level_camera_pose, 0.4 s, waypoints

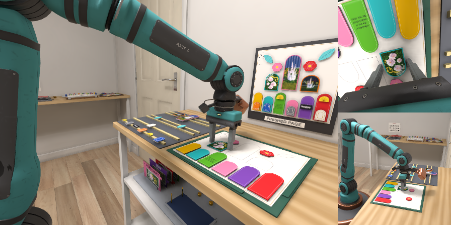R 187 232 527, 0 100 0, -61 0 80, 64. Base. Camera 249, 0 23 97, 100 -1 0
R547558382500600500439500580064 B500500500

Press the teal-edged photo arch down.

R547556382500600500439500580032
